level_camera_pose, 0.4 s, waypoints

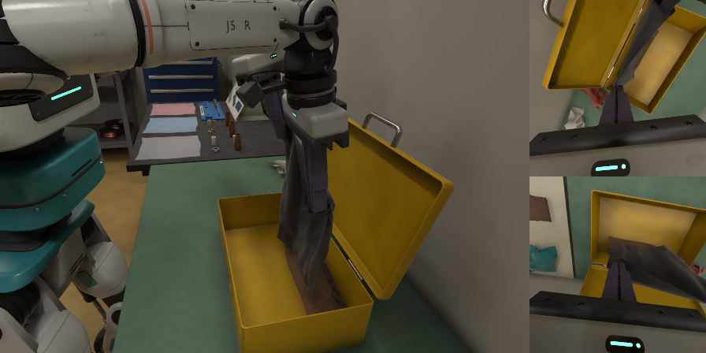R 92 261 417, 17 99 4, -23 0 97, 2. L 45 214 619, 29 96 -2, -64 18 -75, 2. Base. Camera 511, 1 46 89, 100 -3 0
R523565354517599504477500597002 L511554405529596498436518425002 B500500500

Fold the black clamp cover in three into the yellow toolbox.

R526563355517598504477500597000 L514550405530595499436519425000
